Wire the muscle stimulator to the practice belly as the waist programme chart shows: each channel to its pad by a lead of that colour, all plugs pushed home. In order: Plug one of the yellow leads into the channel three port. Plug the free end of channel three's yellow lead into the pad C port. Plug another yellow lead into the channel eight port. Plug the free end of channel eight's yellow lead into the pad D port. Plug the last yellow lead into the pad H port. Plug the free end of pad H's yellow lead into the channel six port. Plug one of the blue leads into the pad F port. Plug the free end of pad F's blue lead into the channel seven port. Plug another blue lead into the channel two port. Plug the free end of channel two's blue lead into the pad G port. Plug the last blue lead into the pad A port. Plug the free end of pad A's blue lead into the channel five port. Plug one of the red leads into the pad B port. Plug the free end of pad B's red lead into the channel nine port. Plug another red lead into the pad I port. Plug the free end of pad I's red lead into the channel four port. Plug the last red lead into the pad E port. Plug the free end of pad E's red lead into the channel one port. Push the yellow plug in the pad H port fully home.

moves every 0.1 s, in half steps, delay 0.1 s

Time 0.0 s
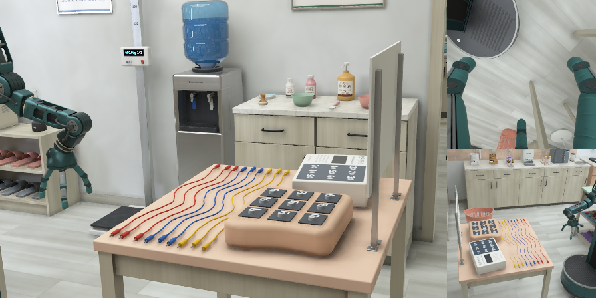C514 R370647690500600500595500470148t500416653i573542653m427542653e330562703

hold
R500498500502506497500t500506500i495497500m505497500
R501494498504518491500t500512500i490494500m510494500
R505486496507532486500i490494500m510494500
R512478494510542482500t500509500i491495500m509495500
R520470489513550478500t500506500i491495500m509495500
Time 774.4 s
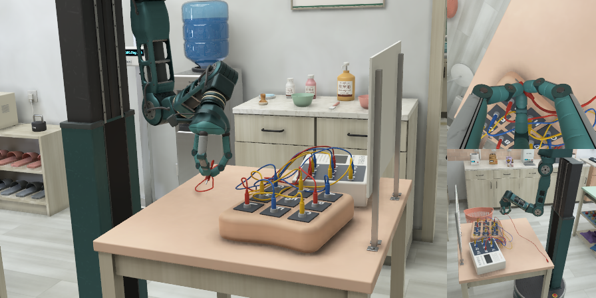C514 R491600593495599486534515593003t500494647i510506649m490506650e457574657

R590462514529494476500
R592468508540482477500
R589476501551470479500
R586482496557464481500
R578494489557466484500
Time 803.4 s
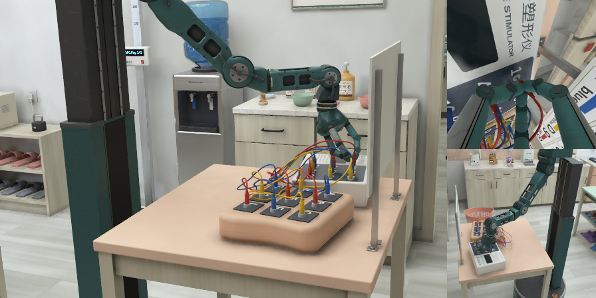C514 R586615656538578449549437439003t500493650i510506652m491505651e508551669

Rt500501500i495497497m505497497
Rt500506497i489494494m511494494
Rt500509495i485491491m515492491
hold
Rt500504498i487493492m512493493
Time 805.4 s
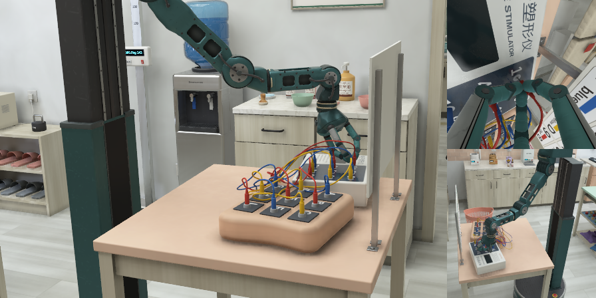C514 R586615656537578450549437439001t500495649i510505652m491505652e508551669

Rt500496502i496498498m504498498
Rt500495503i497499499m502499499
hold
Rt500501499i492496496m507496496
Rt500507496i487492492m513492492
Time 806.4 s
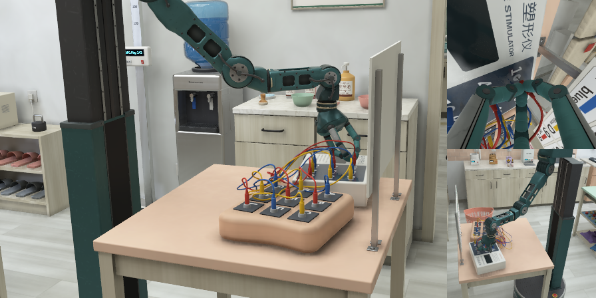C514 R586614656538578450549437439001t500495649i510506652m491505652e508552669

R497470515502504508500t500496502i497498498
R486464549509508511500t500502499i492495495m508495496
R470464579516512511500t500508496i486492491m514492492
R456468581524512507500t500509495i485491490m515491490
R447476570529512503500
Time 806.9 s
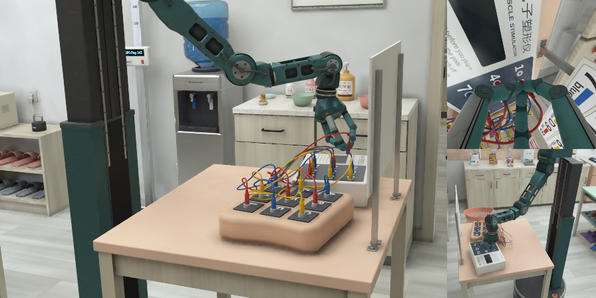C514 R582606668529584454549446431001t500494649i509505652m491505652e508551673

R437488559532512503500t500499500i492496495m507496495
R434496554534510504500t500495502i497499498m502499498
R433506551538508509500
R436514550539508515500
R442528552538506519500t500503499i492495496m508495496
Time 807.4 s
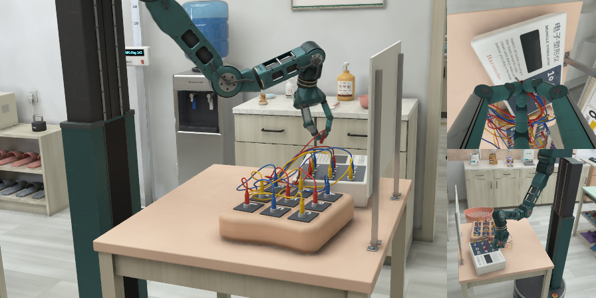C514 R565604684521596480544473414004t500491650i509505652m490506651e496560670

R446538553536502522500t500508496i486492492m514492492
R450548551535502524500t500509496i485492491m515491491
R451552549535502524500t500506497
R446554543536500522500t500499501i493496496m508496496
R441552537537500521500t500495503i498499499m503498499
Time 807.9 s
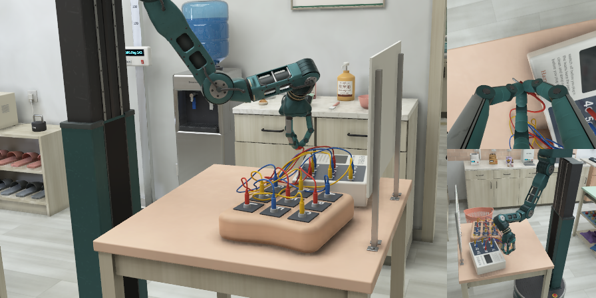C514 R550616699500599511543510410001t500495649i509505652m490506652e491563668

R433544529541504519500t500495502
R426536522542508517500
R421526516542514517500t500503498i492495495m508495495
R418520513543518518500t500508495i486492491m514492491
R421520516542524517500t500509495i485492490m515491490
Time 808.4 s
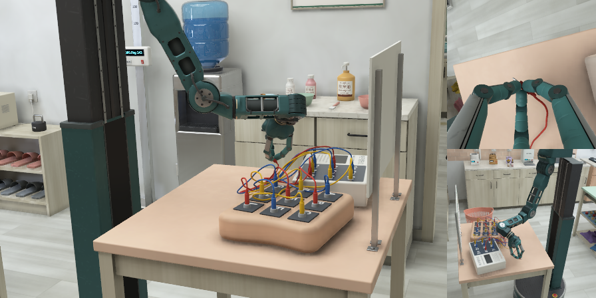C514 R531625706487587547532548419003t500492650i509505652m491505652e478570663

R431524518536528518500
R454522514528528512500
R475518507521524508500t500504498
R491520503512514504500t500498501i493496496m508496496
R499524502t500495503i498499499m502499499
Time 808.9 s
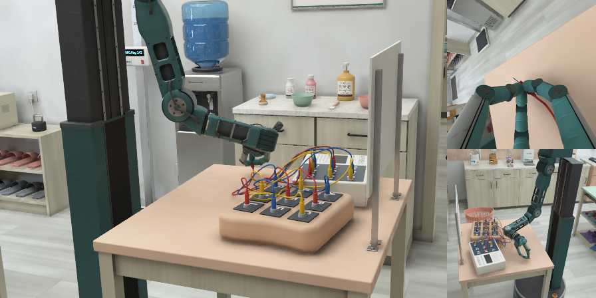C514 R518630710492570571508572431001t500495648i509505652m491505652e465573662

R503518499m502499498
hold
Rt500503498i492495495m508495495
Rt500508495i486492491m514492491
Rt500509495i485492490m515491491
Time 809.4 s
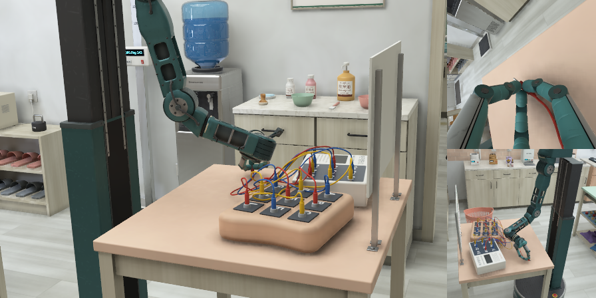C514 R518633710492569572508572431003t500492650i509505652m490506651e467573662

Rt500506497
Rt500501500i489494494m511494494
R500502500t500495503i498499499m503499499
R500508500
R500516500
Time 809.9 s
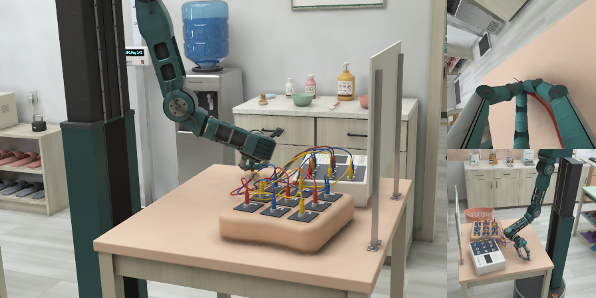C514 R518633710492569572508572431003t500493650i509505652m490505652e467573662

R500516500t500502498i492495495m508495495
R500512500t500506496i489494493m511494493
R500506500t500502498i493496495m507496495
Rt500493502i501501499m499501499
Rt500488504i506504501m494504501
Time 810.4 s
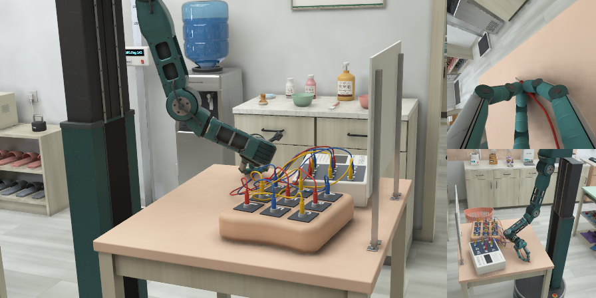C514 R518636710492569572508572431002t500493649i509505651m491505651e469572662

Rt500489503i507504501m493504501
Ri508504502m492504502
Ri504502501m497502501
Ri501501500
R500498500500498500500
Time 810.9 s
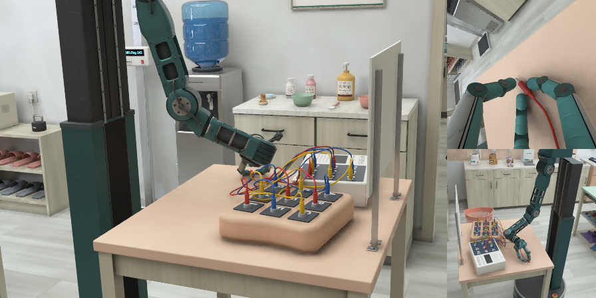C514 R518636710492569572508572431021t500481652i517510653m483510653e469572662

R499488502507490500500
R501480503513482502500
R503482502510486502500
hold
hold
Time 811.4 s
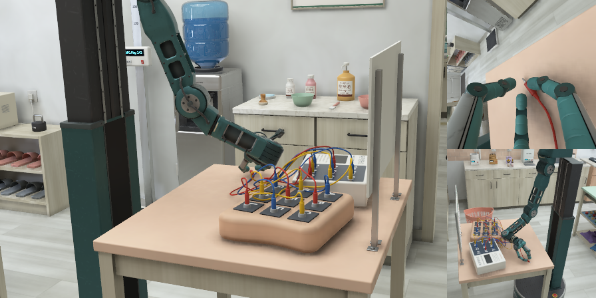C514 R518633711485565575513576437021t500481652i517510652m483510653e476570661

hold
R497504498500508500500
R498508496500514500500
R498512499500510500500
R500514500
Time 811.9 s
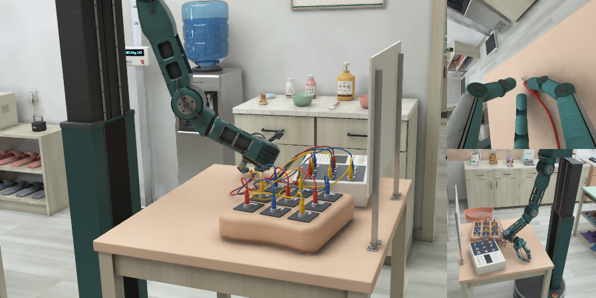C514 R518634710490565576509576436021t500481652i517510652m483510653e472571661

R500514500
R501514498
R500512500
R500512500
hold
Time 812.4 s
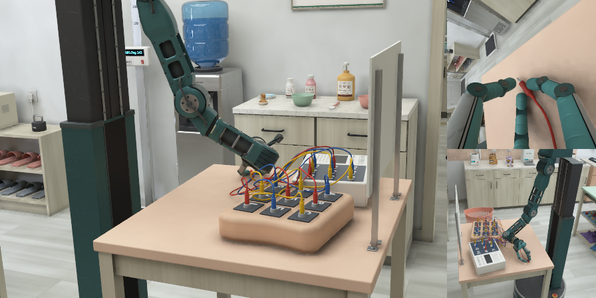C514 R518636710490564576509577437018t500481652i515509651m486508652e476570661

Rt500501500i500500501m499500501
Rt500503499i499499500m502499500
R499512502t500506497i495497497m506497497
R499512502t500509496i491495495m509495495
Rt500505498i495497498m505497498
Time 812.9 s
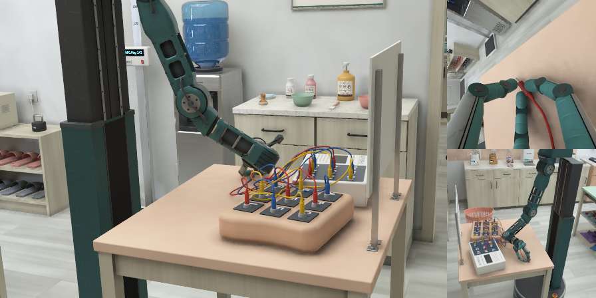C514 R518637710490564576509577436009t500487650i512507649m489506650e477570661

R497510501t500504499i494496498m507496497
R497512501t500500501i497498499m504498498
Rt500502499i494496497m506496497
Ri493496497m507496496
R496514502
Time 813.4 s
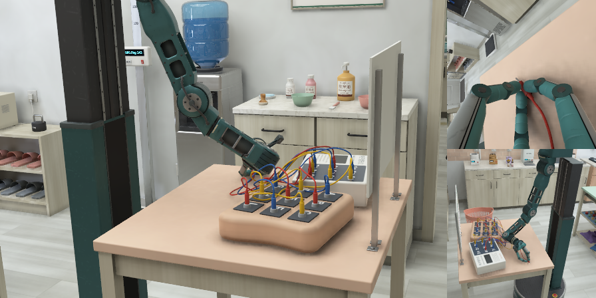C514 R518637710490564576509577437006t500491649i511506649m490506650e477570660

R496512502
R496506502
R496496502
R496486502
R497476501
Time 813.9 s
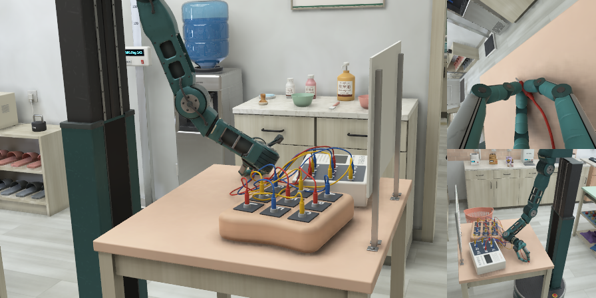C514 R518636710490565575509576436006t500491648i511506650m490506650e474571661

R498468499
R498466499
R500478500i493496496
R500492500
hold
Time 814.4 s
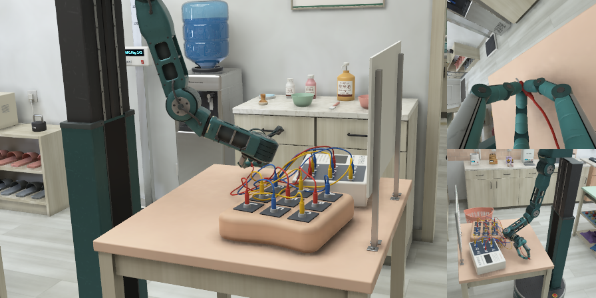C514 R518630710490565575509576436006t500491648i511506650m490506650e469572661

hold
hold
hold
hold
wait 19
R508490496492492494500
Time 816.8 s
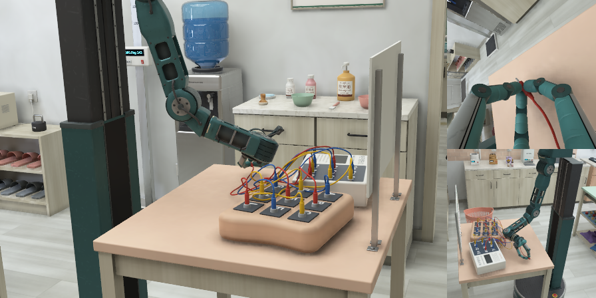C514 R518630710490565576509576436006t500491648i511506650m490506650e469572661

R521480490483484486500
R554468479475478476500t500503498i490494494m511494494
R582460467471478468500i489494494
R602454454469482461500t500503499
R607452448465486459500
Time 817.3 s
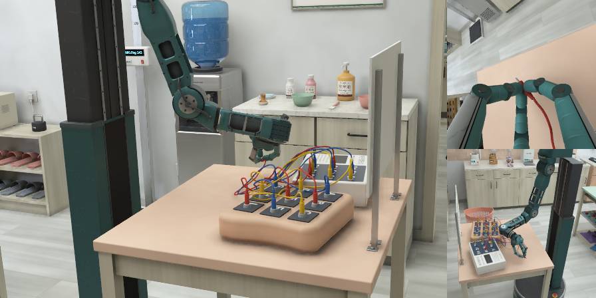C514 R531623704494580560533559426003t500493647i511506650m490506650e478569661

R603442447460488455500
R597430451456490455500
R594424456448494456500
R596424457441498459500
R596436450436502466500
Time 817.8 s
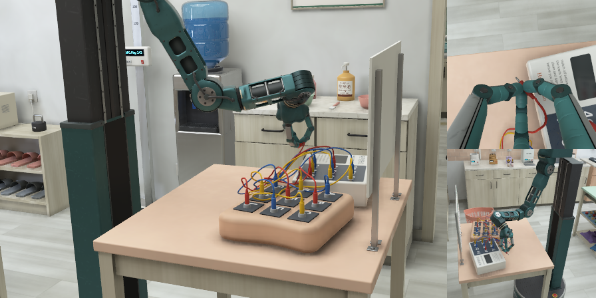C514 R558607690525594524554507416002t500494647i510506650m491505650e490564663

R598454436433506473500
R590478416434508483500
R577498403436508490500t500498501i493496496m507496496
R558516399442502496500t500492504i501501501m499500501
R539530405447496500500t500494503i500500499m501500500
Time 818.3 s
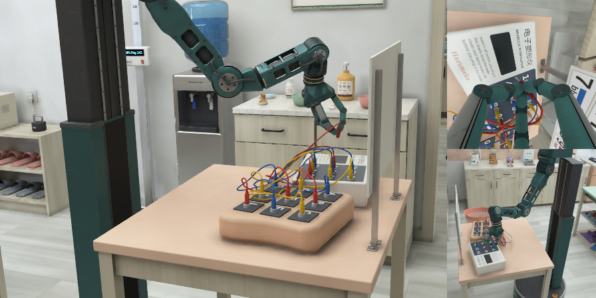C514 R582599668542586469548451427003t500493648i510506650m491505650e503555668

R518540435463492501500t500500499i494497496m507496496
R504548469478490500500t500509496i488493494m512493493
R498550489i490494495
R495548497t500498504i504503505m497502504
R498530499t500498503i503502504m497501504
